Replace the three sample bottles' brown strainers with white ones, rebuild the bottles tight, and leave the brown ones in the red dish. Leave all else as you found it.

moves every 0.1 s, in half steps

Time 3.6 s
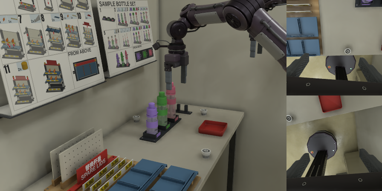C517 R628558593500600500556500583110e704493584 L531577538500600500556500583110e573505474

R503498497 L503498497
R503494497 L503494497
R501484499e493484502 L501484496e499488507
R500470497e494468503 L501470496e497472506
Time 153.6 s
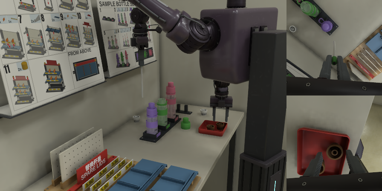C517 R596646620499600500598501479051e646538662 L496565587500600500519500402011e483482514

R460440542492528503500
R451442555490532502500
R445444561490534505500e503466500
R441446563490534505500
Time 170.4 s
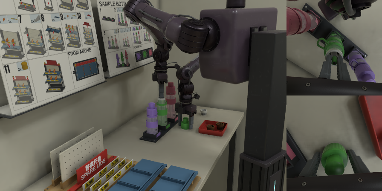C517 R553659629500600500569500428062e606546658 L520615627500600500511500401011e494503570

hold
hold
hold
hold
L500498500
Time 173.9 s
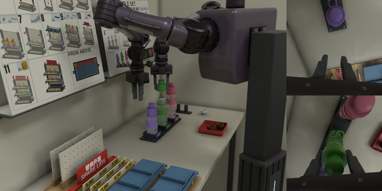C517 R521605629500600500600500503050e588509649 L491604584500600499569500428028e472505520

R503498497 L503498497
hold
hold
R504500501
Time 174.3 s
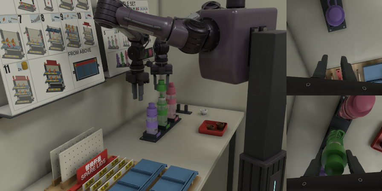C517 R520605629500600500600500503050e588509649 L491604583500600499569500428028e472505519

R507500501
hold
hold
hold
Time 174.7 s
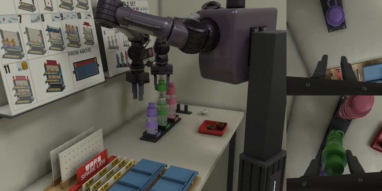C517 R521605629500600500600500502050e588509649 L491604584500600499569500428028e472505519

R503500494
R501504490 L503498500
R501506490
R504510493
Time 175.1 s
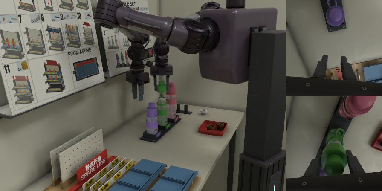C517 R521606628500600500600500502050e587510649 L491604584500600499569500428028e472505519

R504518496
R504524498
R503526500
R503526500501500501500
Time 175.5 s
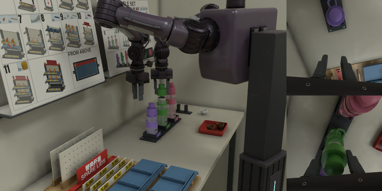C517 R521611627500600500600500502050e586513649 L491604584500600499569500428028e472505519

R504524498
R504522498
R501518499
R503516500
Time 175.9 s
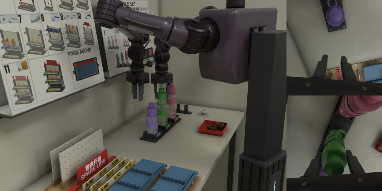C517 R521617627499600500600501502050e585516648 L491604584500600499569500428028e472505519

R503516500
R503514500500508500500
R503506500500546500500
R503502500499588501500
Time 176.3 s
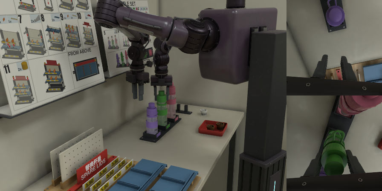C517 R521619627500600500600500495050e585519648 L491604584500600499569500428028e472505519

R503502500499606501500
R503502500499610501500e503518506
R503502500499610501500e500510500 Le499502504
R504502498500610500500e496500496
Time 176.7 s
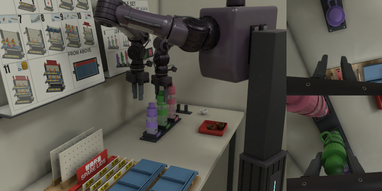C517 R521620627500600500567500426050e586522650 L491604584499600499569500428028e471504520

R504502498500610500500
R504502498499610501500e500504500
R504502498499610501500e497502497
R503502497499608501500e497506497
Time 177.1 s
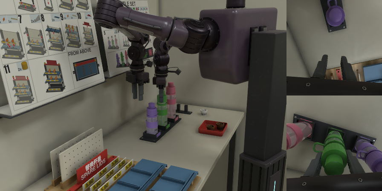C517 R521620627500600500479500402050e586523650 L491604584500600499569500428028e471505519

R503502497499610501500e496502496
R503502497499610501500e497506497
R503502497499610501500e497502497
R503502497499610501500
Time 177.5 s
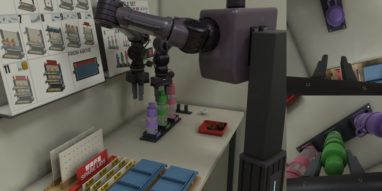C517 R521620627500600501413500450050e585523650 L491604584500600499569500428028e471505519

R503502497500608503500e500506500
R503502497500608503500e499500499
R501502496497610503500e500498500
R500502497497610503500e500500500
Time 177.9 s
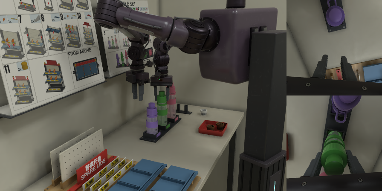C517 R521620627500600501405500530050e585523650 L491604584500600499569500428028e471505519

R500502497500610503500e499508499
R501502496500610503500e501510501
R501502499500610503500e501508501
R501502499499610504500e501502499
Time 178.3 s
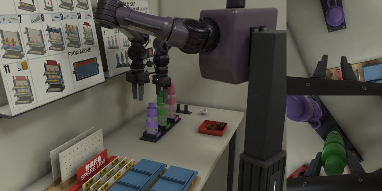C517 R521620627500600501458500591050e585524650 L491604584500600500569500428028e471505519

R501502499499608504500e500502500 Le500500506
R501502499500608503500e497500497
R500502500500610503500
R500502500500602503500
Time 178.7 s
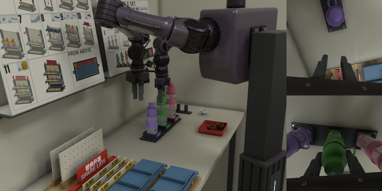C517 R521620627500600500539499592050e586524650 L491604584500600499569500428028e471505519

R500502500500564503500
R501502501500522503500
R501502501500504503500
hold
